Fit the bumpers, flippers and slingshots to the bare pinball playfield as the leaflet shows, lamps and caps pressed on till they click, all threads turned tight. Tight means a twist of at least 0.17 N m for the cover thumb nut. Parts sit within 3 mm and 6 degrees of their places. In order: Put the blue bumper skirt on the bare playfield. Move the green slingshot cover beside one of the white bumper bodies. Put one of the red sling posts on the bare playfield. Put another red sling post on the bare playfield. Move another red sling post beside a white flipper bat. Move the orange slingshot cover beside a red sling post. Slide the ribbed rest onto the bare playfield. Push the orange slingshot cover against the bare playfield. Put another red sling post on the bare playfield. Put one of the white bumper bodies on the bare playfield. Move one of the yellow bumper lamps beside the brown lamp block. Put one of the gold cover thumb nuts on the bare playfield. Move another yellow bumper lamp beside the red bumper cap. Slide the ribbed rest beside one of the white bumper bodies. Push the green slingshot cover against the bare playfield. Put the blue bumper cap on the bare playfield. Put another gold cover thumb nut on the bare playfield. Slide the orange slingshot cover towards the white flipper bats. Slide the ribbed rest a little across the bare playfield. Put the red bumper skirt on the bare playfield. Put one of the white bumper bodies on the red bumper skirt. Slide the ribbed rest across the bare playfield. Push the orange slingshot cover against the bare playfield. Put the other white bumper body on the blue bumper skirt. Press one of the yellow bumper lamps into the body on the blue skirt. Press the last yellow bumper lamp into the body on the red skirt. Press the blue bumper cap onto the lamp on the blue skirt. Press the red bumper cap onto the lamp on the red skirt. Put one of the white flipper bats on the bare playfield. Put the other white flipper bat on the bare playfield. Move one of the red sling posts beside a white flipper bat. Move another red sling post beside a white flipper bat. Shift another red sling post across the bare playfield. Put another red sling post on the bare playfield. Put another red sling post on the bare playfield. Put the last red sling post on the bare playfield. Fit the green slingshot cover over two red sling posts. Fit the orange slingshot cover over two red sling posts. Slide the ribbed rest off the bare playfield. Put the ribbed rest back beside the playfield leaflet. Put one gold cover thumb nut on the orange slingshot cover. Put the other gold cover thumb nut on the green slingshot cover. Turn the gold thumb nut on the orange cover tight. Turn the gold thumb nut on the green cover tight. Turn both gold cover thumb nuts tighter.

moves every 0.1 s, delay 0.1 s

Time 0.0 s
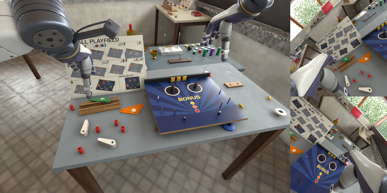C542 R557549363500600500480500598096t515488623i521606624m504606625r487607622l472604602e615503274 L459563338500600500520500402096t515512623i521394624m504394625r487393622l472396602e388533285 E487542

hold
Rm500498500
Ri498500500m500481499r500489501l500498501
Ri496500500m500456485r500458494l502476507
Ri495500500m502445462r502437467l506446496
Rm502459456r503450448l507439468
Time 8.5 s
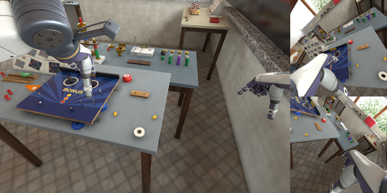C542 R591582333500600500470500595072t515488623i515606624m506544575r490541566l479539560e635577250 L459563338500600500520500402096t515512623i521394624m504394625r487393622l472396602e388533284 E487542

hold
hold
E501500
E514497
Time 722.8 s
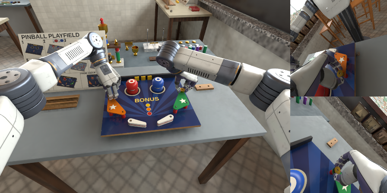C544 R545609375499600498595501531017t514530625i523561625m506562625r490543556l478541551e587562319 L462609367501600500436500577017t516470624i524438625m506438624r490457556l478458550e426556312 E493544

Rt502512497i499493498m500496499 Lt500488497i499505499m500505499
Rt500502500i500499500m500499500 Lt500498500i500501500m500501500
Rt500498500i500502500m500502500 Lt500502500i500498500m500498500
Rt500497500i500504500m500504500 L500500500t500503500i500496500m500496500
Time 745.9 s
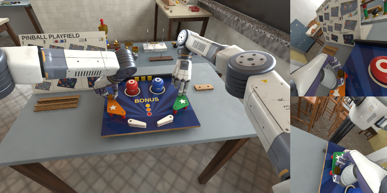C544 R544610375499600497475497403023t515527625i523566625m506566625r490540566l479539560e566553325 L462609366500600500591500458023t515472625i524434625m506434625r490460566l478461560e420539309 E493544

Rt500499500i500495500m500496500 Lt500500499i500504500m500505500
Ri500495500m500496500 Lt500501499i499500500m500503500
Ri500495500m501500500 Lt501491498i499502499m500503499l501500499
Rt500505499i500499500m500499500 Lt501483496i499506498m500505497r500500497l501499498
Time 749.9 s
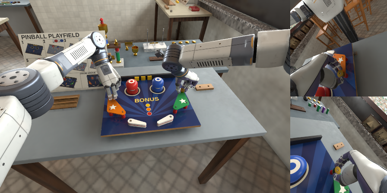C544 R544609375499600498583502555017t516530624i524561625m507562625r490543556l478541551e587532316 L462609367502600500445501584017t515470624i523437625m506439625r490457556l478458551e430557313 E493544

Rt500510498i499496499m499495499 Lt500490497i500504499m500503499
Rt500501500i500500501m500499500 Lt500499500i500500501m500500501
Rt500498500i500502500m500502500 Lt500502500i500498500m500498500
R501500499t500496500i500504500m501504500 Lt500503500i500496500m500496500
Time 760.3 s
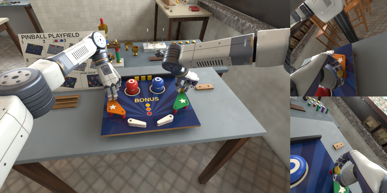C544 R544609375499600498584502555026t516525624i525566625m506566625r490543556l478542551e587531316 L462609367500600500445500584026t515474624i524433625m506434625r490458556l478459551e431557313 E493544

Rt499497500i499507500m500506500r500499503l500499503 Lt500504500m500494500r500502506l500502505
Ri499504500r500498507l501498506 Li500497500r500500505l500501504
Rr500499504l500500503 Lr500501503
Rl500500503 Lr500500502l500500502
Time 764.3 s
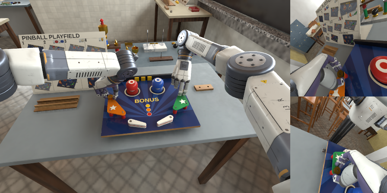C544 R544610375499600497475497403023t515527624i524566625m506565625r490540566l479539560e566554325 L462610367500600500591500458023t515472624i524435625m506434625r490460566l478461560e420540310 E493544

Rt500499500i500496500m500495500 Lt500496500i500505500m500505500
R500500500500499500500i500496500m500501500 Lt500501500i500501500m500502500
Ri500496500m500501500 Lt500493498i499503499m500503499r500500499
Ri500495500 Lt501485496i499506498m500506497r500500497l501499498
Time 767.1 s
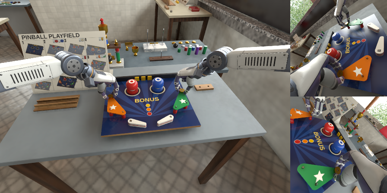C544 R544609375498600498444501583017t515529624i524561625m506562625r490543556l478542551e610528301 L462609367500600500413500451017t516470624i524438626m507438625r490457555l478458551e389548294 E493544

R502500499499531499500e495495502 L501500499500529500500
R502500499499532498500e498505504 L501500500500530500500
R501500499500534498500e498513507 L500500500500533500500
R502500500500543498500e496523512 L500500500501541501500
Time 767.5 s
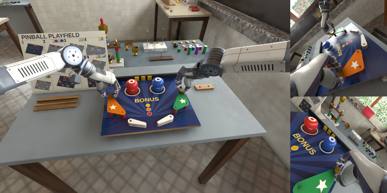C544 R544609375498600497478502598017t514530624i524561625m506563625r490543556l478542551e609529302 L462609367501600500401501485017t516470624i524438626m507438625r490457555l478458551e394555298 E493544

R502500500499552498500 L500500499501549501500
R502500500499558498500 L500501500500554501500
R501500499499558497500 L500500500500555501500
R501500499499558497500 L500500500500555501500
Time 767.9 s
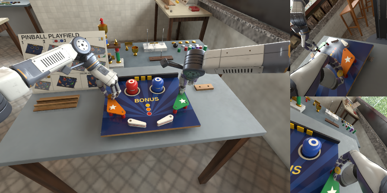C544 R544609376498600498549503587017t515529624i524561625m506562625r490543556l478542551e599533310 L462609367501600500414500551017t516470624i524438626m507438625r490457555l478458551e413558308 E493544

R501500499499551498500e458501522 L500500499500549501500
R501500499499532498500 L500500499500531501500
Ri498491497m500492497
Rt501513496i499494498m500494498
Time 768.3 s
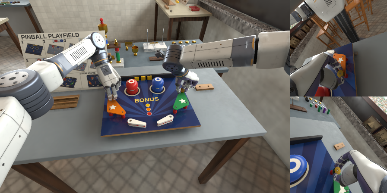C544 R544609376499600498583502555017t515529624i524560625m506562625r490543556l478542551e587533316 L462609366502600500445501584017t516470624i524438626m507439625r490457555l478458551e430557313 E493544

R500500498t501515495i499493497m500493497
Lt500482495i499509497m499507497
Rt500507498i499497499m500497499 Lt500492498i500504499m500503499
Rt500499500i499500500m500501500 Lt500501500i500499500m500499500
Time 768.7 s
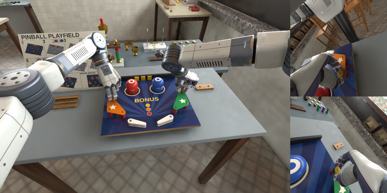C544 R544609375500600498583502555017t515529624i524561625m507562625r490543556l478542551e587533316 L462609366501600500445500584018t516471624i524438626m506438625r490457555l478458551e430557313 E493544

Rt500497500i499502500m500502500 Lt500502500i499497500m501497500
Rt500495500i500504500m500504500 Lt500504500i499495500m500496500
Rt499493500i500509500m500508500r500499502l500499502 Lt500507500i500491500m500492500r500501502l500501501
Rt500497500i500509500m500506500r500498506l501498505 Lt500506500i500493500r500502506l500500503
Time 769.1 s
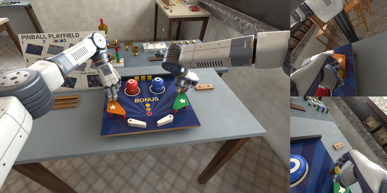C544 R544609375500600497583502555028t515524624i524566625m507567625r490543556l478541551e587533317 L462609367500600500445500584028t516475624i523432626m507433625r490457556l478458551e430557313 E493544

Ri500505500r500499504l500499504 Lt500502500i500497500r500502504l500501504
Rr500498506l500499502 Lr500503504l501502506
Ri500499500r500499505l500500502 Lr500502504
Rr500498503 Lt499499500
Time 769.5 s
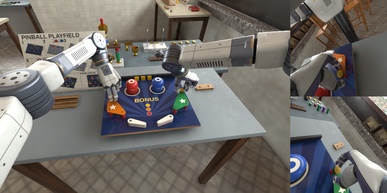C544 R544609375499600497583502556033t515523624i524571625m507571625r490540564l478540556e587533317 L462609367500600500445500584034t516478624i523429626m507429625r490461562l478461557e430557313 E493544

R500500500500485501500r500500502 L500500500500486500500l500500502e480497496
R501500501500464501500l500500502 L500500501500466500500r500500502
R501500500501448502500 L499500500500450500500
R500499499501443502500r500500501e546504473 L500499499500445499500r500499501e431502474
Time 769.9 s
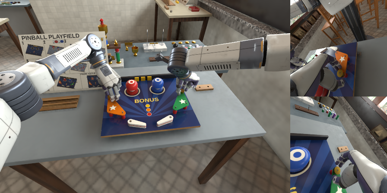C544 R545611375499600497556503583033t515523624i524571625m507571625r490540565l478540558e597533312 L462610367499600501419499558033t515477624i523429626m507429625r490461565l478461559e416558310 E493544

R499499499501443502500l501500501 L500499499500445499500r500499501
R500499500501444502500 L500499499500446499500
R500500500501449502500e528507479 L500500499500451498500e457490473
R501499501501455502500l500499501 L500499500501457498500
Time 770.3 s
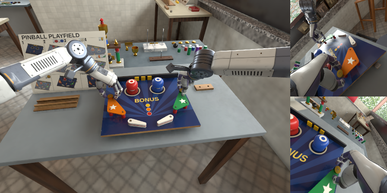C544 R544610375500600497485503599033t515523624i524571625m507571625r490540566l479540559e610536302 L462609367499600500400499491033t515477624i523429626m507429625r490460566l478461559e395556300 E493544

R500499501501459502500 L500499500501461499500
R500499501501462502500 L500500500501463499500e485475487
R500500501501463502500e508525498 L501500500500465499500
R501500501501464502500 L500500500500466499500
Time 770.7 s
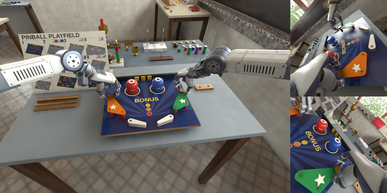C544 R544609375499600497433501574033t515523624i524571625m507571625r490540566l479539560e615540300 L462609367500600500421500439033t515477624i523429626m507429625r490460566l478461559e389546294 E493544

R501500500501464501500 L500499499500465500500
R500500500501463501500 L500500499500465500500e504478499
R499500500500463501500 L501500500500465499500e505490502
R500501501500461501500 L500501501500463499500
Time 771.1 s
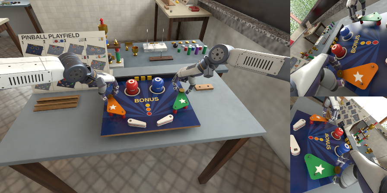C544 R544609375499600497406500533033t515523624i524571625m507571625r490540566l479539560e613549303 L462609367500600500457500410033t515477624i523429626m507429625r490460566l478461559e389538294 E493544

R500500501500456501500 L500500501500457500500
R500501500501450501500 L500499501500452500500
R500500500501445501500 L501499500500448500500e530495520
R500501500501444501500 L500500501500446500500
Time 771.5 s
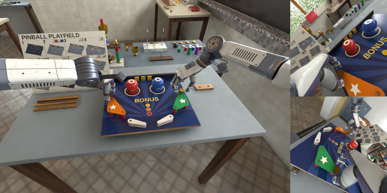C544 R545609375499600498406498466033t515523624i524571625m507571625r490540566l479539560e600555313 L462609367501600500520500402033t515477624i523429626m507429625r490460566l478461559e397537299 E493544

R499500501500443501500e436501531 L500500501500445501500e542498524
R499501500500445500500 L500501500499447500500
R499499500500455500500 L501500499499457500500
R500499500501464499500 L501500499499466500500e529505513
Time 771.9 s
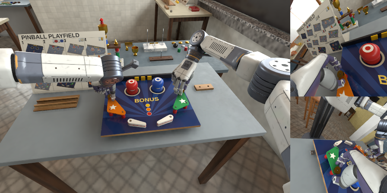C544 R544610375497600497443496418033t515523624i524571625m507571625r490540566l479539560e578556323 L462609367501600501571500430033t515477624i523429626m507429625r490460566l478461559e412537306 E493544

R501500500501471499500e467496508 L500500499499472501500
R501500500501473499500 L500500499499474501500
R501500501500483499500e479489503 L500501499500483500500e512506505
R500499501500492499500 L500501500500493500500
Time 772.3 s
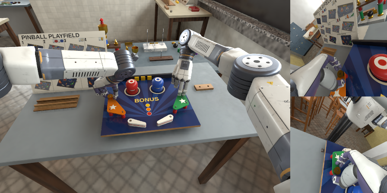C544 R544610375498600497474497403033t515523624i524571625m507571625r490540566l479539560e567554325 L462609367500600501590500457033t515477624i523429626m507429625r490460566l478461559e419539309 E493544

hold
hold
R501501500 L501500500
hold
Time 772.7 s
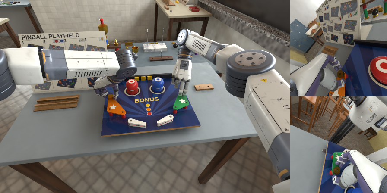C544 R544609375499600498476497403033t515523624i524571625m507571625r490540566l479539560e566553325 L462609367500600501591500458033t515477624i523429626m507429625r490460566l478461559e420540310 E493544

hold
R500501500
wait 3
Rt500504500i500495500m500495500 Lt500495500i500506500m500505500
hold
